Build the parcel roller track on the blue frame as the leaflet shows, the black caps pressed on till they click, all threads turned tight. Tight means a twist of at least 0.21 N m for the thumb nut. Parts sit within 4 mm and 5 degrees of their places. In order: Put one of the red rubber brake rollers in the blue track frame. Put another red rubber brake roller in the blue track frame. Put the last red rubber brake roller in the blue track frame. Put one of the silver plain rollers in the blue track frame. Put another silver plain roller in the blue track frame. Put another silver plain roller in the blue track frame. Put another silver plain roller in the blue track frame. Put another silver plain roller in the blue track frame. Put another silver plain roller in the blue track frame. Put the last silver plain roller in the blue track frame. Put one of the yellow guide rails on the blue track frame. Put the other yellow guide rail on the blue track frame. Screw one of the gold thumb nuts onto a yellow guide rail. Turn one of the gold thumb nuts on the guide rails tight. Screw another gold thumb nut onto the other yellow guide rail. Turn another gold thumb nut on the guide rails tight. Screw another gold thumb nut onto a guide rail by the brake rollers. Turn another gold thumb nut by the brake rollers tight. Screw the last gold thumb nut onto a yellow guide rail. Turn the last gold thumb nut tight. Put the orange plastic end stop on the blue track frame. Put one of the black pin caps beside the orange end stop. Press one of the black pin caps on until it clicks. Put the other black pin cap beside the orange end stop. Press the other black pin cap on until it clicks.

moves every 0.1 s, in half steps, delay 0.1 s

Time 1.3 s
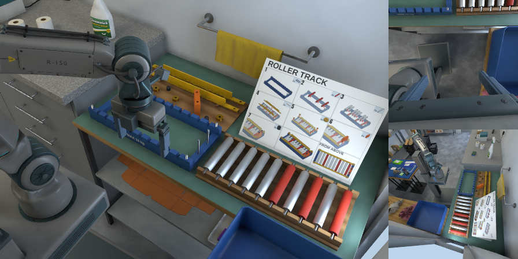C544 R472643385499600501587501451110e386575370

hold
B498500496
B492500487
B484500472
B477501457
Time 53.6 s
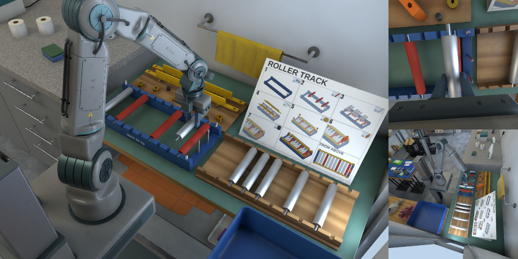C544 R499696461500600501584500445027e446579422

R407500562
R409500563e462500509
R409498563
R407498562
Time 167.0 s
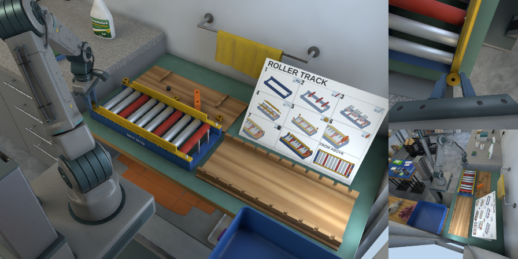C544 R405707495500600500456500410029e399589431

R502500499499620498500
R502500499500620500500
R502500499500622500500
R500500500500616500500e447526493
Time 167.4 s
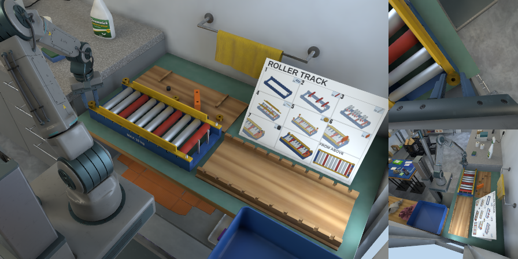C544 R405707495499600500403499475029e390592429

R500500500499588498500e445528495
R500500500499556498511e454526496
R500500500500526500500
hold
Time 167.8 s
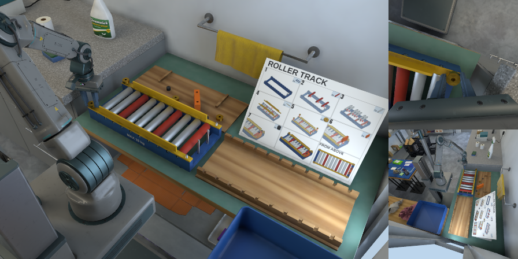C544 R404707495499600500402499521040e382596428

hold
hold
hold
R502500499500452500500e493504498
R502500499500406500500
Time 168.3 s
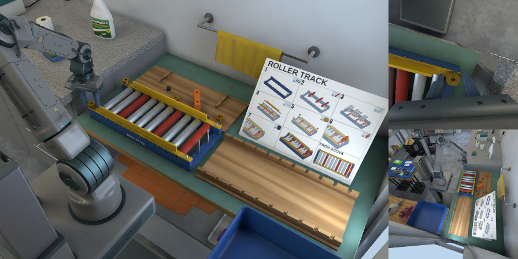C544 R404707495499600500402499519040e381597428

R502500499500384500500
R503498500500382500500
R500500500500382500500
R497500500500382500500
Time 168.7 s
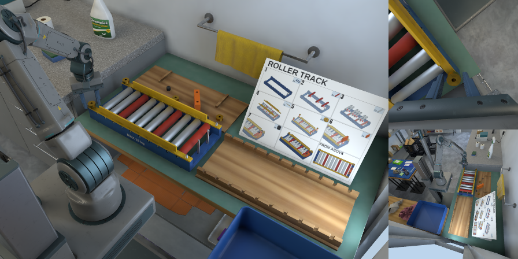C544 R405707495500600500420500440040e390592429

R500500500500382500500
R503498500500382500500
R502498499500382500500
R500500500500382500500
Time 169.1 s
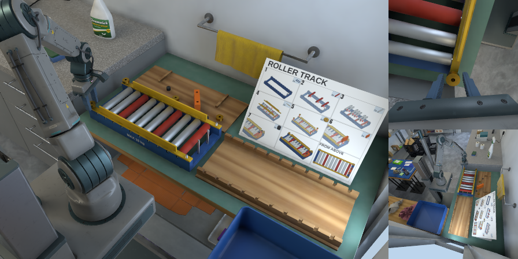C544 R405707495500600500492500400040e399588431

R500500500500382500500
R501500502500382500500
R500500500500382500500
R500500500498382501500
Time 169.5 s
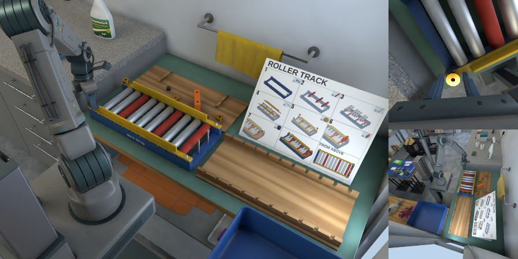C544 R405707495500600501570500429040e407586432

R500500500500382500500
R501498502500382500500
R500498500500382500500e525496506
R500500500500382500500
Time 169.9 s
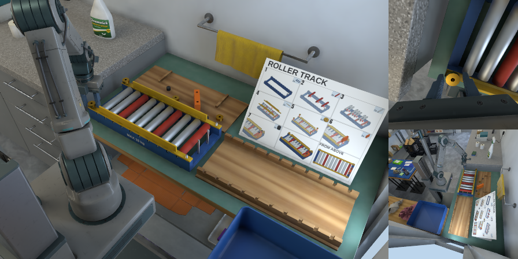C544 R405707495500600501600500496040e413586434

R500502500500382500500
R502500499500382500500
R500500500500382500500
R499500498500382500500
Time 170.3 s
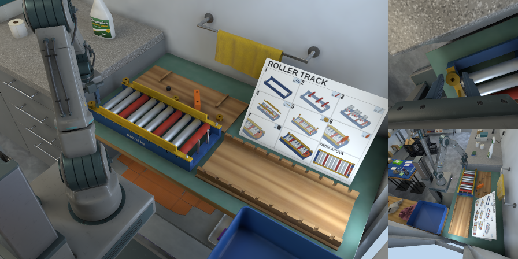C544 R405707495499600500561500579040e420585436

R500500500500382500500
R500500500500382500500e522502506
R500500500500382500500
R499500498500382500500
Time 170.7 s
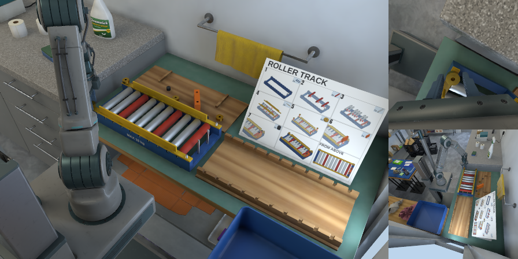C544 R405707495500600500480500598040e426586438

R502498499500382500500
R502498499500382500500
R500500500500382500500
R500500500500382500500
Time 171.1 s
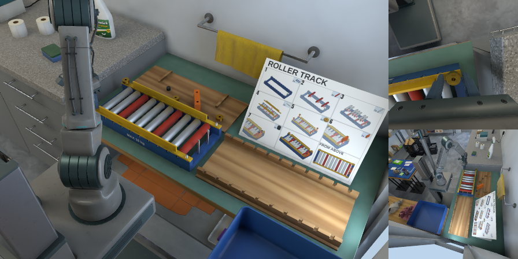C544 R405707495500600499413501550040e432587439

R500500500500382500500e528504506
R499500498501388502500
R499500498500414500500e540510509
R502500499500446500460
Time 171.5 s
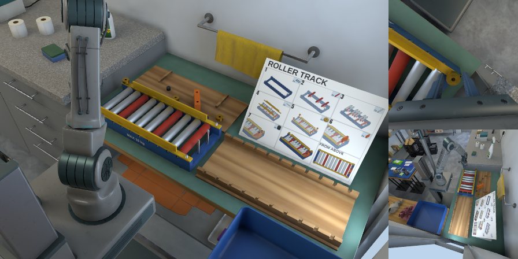C544 R405707495501600500404500471040e439588441

R503500500500474500500e526508508
hold
hold
hold
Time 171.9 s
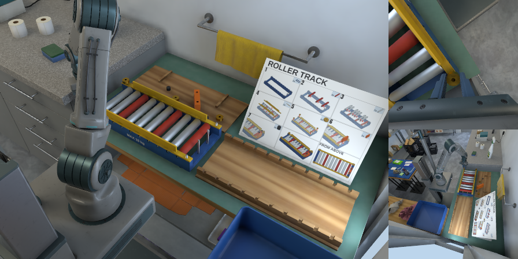C544 R405707495501600500411501455027e443589442

hold
R500500500500548500500e500500500
R500500500500596500500
R500500500500618500500
R501500502500618500500
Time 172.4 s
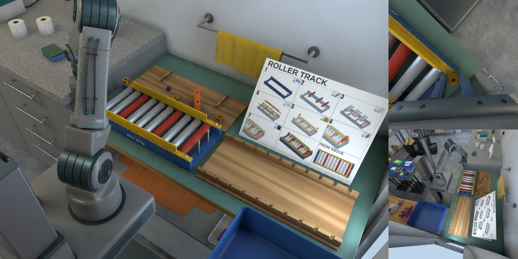C544 R405707495501600499400501496027e440588442

R501500502500618500500
R501500502500618500500
R501500502500618500500
R501500502500620500500
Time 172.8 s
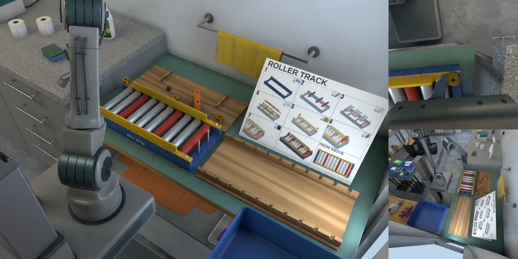C544 R405707495500600499431501573027e433587440

R503500500500620500500
R503500500500618500500
R503500500500618500500
R503500500500618500500
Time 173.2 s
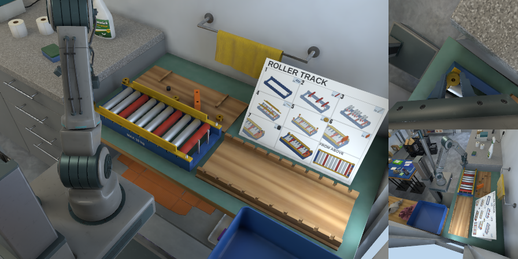C544 R404707495499600500510500600027e427586438

R503500500500618500500
R503500500500620500500
R504500499500620500500e463498491
R503500498500618500500
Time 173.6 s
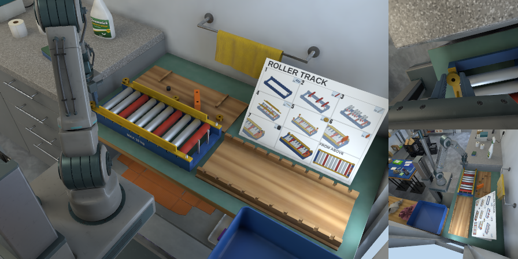C544 R405707495499600500582500557027e421585436

R503500498500618500500
R503500498500618500500
R503500498500618500500
R502500496500618500500
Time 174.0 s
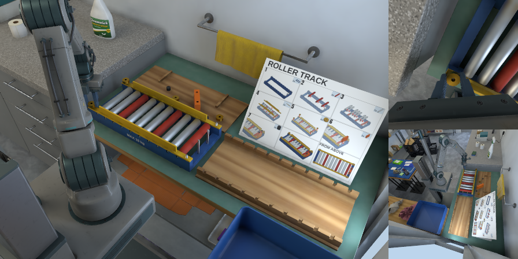C544 R405707495500600501599500487027e416585435

R500500497500620500500
R500500497498620501500
R500500497500618500500
R500500497500618500500
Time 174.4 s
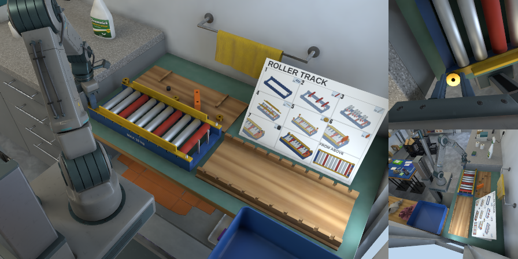C544 R405707495500600500545500411027e408586433

R500500497500618500500
R499500498500618500500
R499500498500618500500
R500500500500618500500e455514492
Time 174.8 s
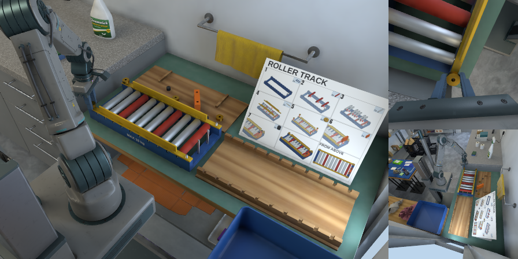C544 R405707495500600500463500407027e401588431

R500500500500618500500e447518491
R500500500500618500500
R500500500500618500500
R500500500500614500500e444526493
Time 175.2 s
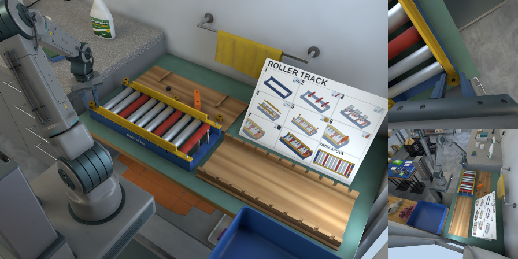C544 R405707495500600500406500467027e391592429

R500500500500588500500e440532491
R501500502502554499513e449530494
R501500502502526499500
hold
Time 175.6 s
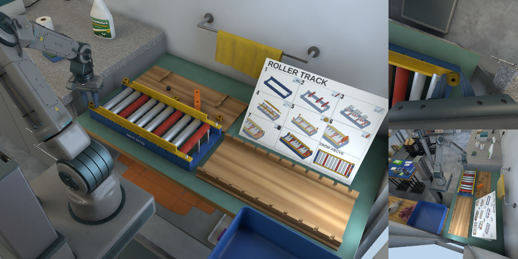C544 R404707495500600500402500521040e381597428

hold
hold
hold
R500500500500452500500e496502501
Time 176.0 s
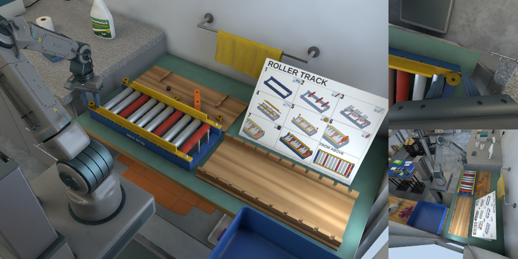C544 R404707495500600500403500523040e381597428

R500500500498404501500
R500500497498382501500
R502500499500382500500
R502500499500382500500
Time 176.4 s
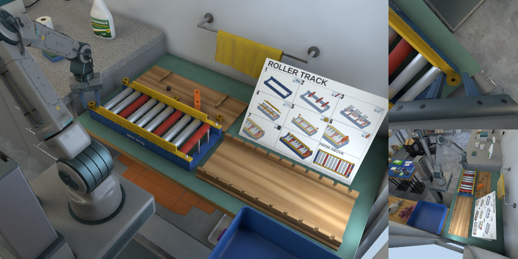C544 R405707495500600500413500450040e387593429

R500500500500382500500
R501498502500382500500
R500498500500382500500
R500500500500382500500
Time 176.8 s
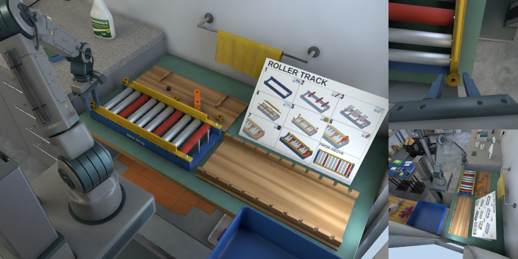C544 R405707495501600500481500402040e397589431

R502500499500382500500
R502500499498382501500
R500498500498382501500
R501500502500382500500
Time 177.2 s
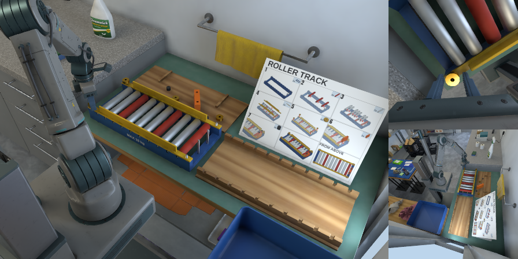C544 R405707495500600500553500415040e403587432

R500500500500382500500
R500500500500382500500e526496505
R500498500500382500500
R500498500500382500500
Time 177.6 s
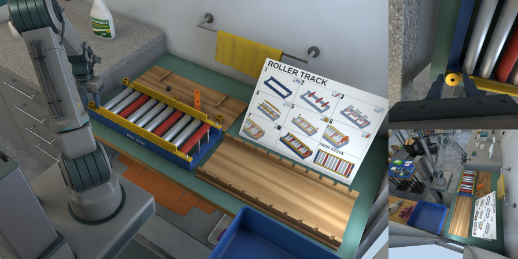C544 R405707495500600500600500495040e412586434

R500500500500382500500
R500500500500382500500
R500500500500382500500
R500500500500382500500
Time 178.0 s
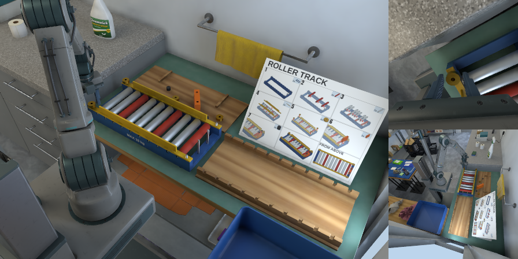C544 R405707495500600500570500572040e419585435

R500500500500382500500
R500500500500382500500e523502507
R500500500500382500500
R499500498500382500500
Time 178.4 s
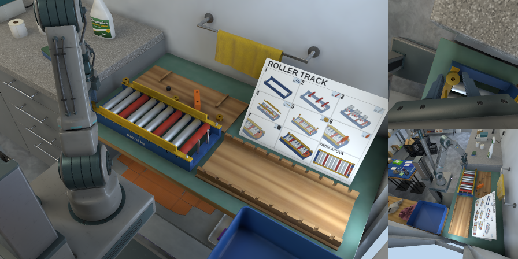C544 R405707495500600500492500600040e424586437

R502500499500382500500
R502500499500382500500
R500500500500382500500
R500500500500382500500e525504506
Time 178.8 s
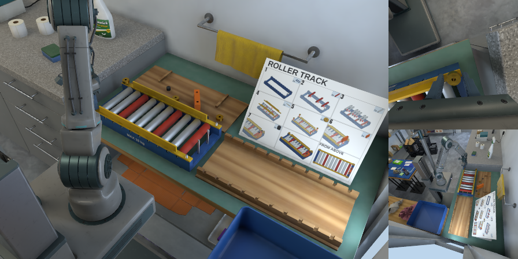C544 R405707495500600499419500559040e431586439

R500500500500382500500
R499500498500382500500
R500500500500388500500
R502498499500414500500
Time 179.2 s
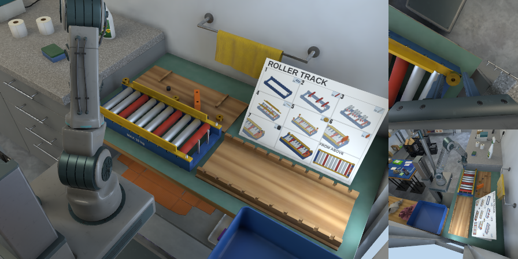C544 R405707495501600499402501480040e437588441

R500498500500446500460e532508508
R499500498500474500500
hold
R500500500
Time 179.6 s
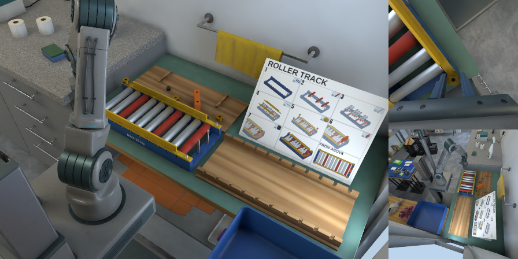C544 R405707495501600499411501455028e441589442

hold
hold
R500500500500548500500e503500500
R500500500500596500500
R500502500500618500500
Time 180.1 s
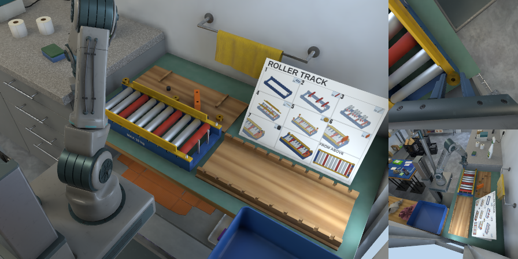C544 R405707495501600499403501476028e440589442

R500502500500618500500
R501502502500618500500
R501502502500618500500
R501502502500618500500
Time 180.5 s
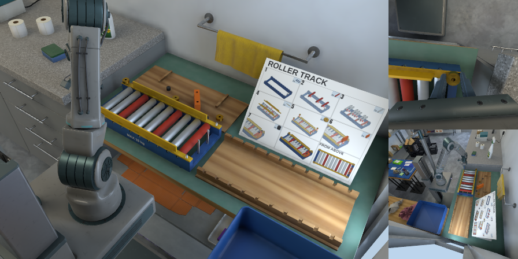C544 R405707495500600499418500558028e434587440

R501502502500620500500
R501502502500620500500
R503502500499618498500
R503502500499618498500
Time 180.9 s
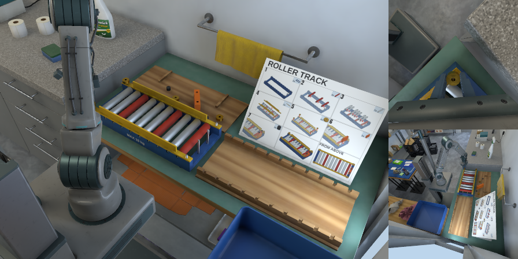C544 R405707495499600500480500598028e429586439

R503502500500618500500
R500502500500620500500
R500502500500620500500e463500491
R500502500500618500500
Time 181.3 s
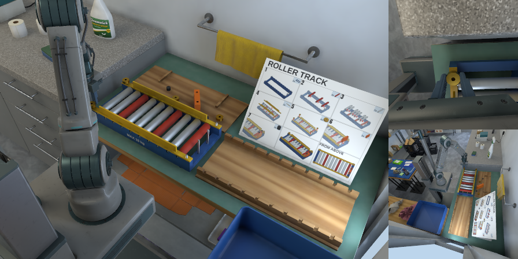C544 R405707495499600500569500572027e421585436

R502502499500618500500
R503502500500618500500
R502502499500618500500
R502502499500618500500
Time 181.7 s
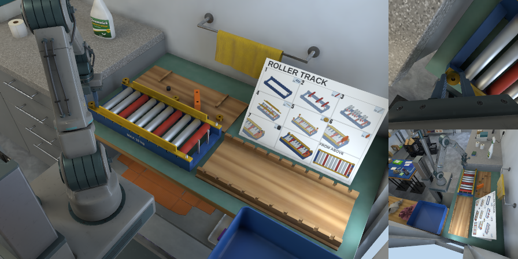C544 R405707495500600501600500496027e415586434

R502502499500620500500
R502502499500620500500
R502502499500618500500
R502502499500618500500
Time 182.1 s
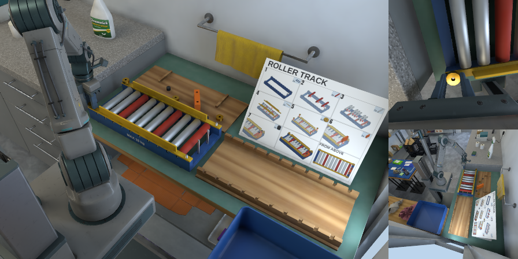C544 R405707495500600501570500429027e410586433

R502502499500618500500e459508494
R502502499500618500500
R502502499500620500500
R502502499500620500500
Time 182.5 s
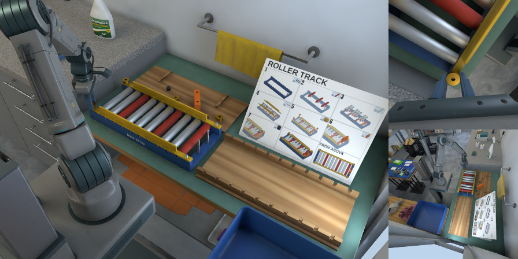C544 R405707495500600500482500402027e401588431

R502502499500618500500
R502502499500618500500e451518492
R502502499500618500500
R502502499500618500500
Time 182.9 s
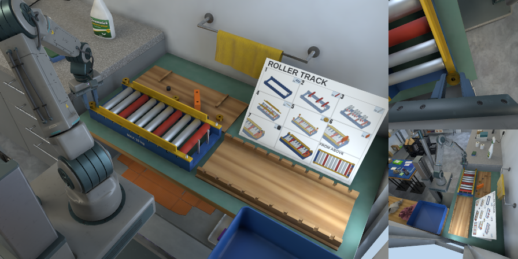C544 R404707495500600500414500450027e391591430

R502502499500614500500e441530493
R502502499500588500500e437536491
R502502499500556500513e447532493
R502502499500526500500
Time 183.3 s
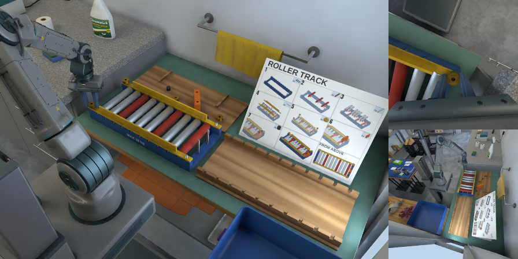C544 R404707495500600500402500518028e380598428

hold
hold
R499500498
hold
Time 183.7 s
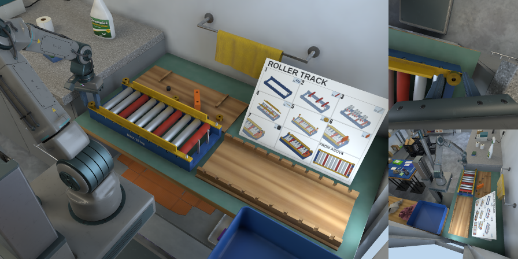C544 R405708495500600500403500525040e379598428

hold
hold
R500500500500450500500
R500500500500402500500
R503498500500380500500
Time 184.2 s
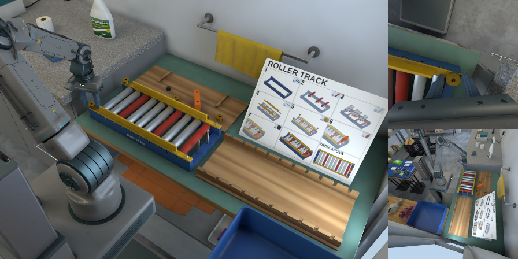C544 R404708495500600500401500513040e380597428

R502498499500378500500
R500500500500376500500
R500500500500376500500e541482506
R500500500500378500500
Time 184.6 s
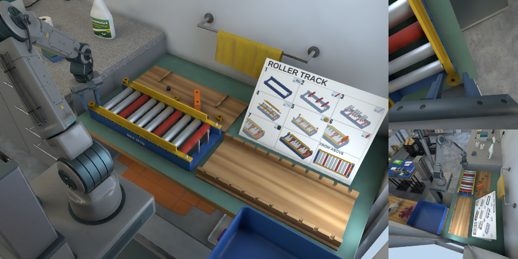C544 R405708495500600500435500424040e393591430

R500498500500378500500
R503498500500378500500
R503500500500378500500
R500500500500378500500
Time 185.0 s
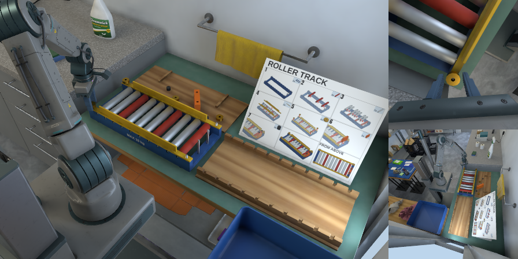C544 R405708495500600500518500402040e402588432

R500500500500376500500
R500500500500376500500e531494507
R500500500500378500500
R500500500499378498500
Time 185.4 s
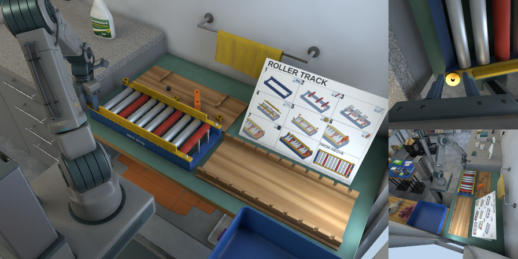C544 R405708495500600501588501452040e409586433

R500500500500378500500
R500500500500378500500
R500498500500378500500
R500498500500376500500
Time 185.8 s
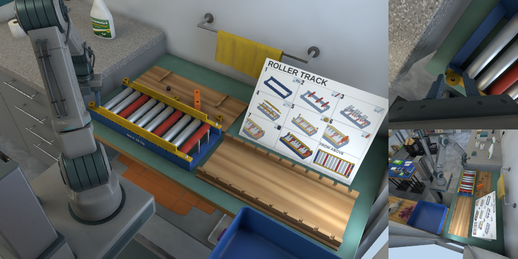C544 R405708495500600501593500537040e416585435

R500500500500376500500
R500502500499378498500e523502507
R500500500499378498500
R500500500500376500500
